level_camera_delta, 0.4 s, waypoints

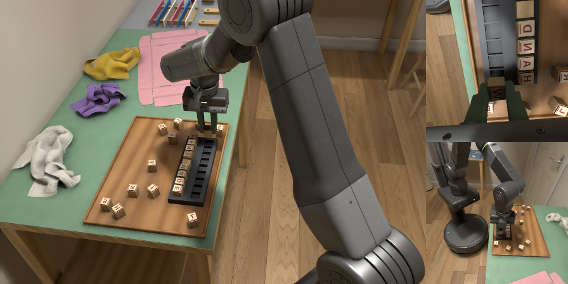R -48 674 764, 0 100 0, -98 0 17, 21. Base. Camera 1552, -4 69 72, 100 5 0

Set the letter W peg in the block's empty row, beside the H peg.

R501524500500500500479
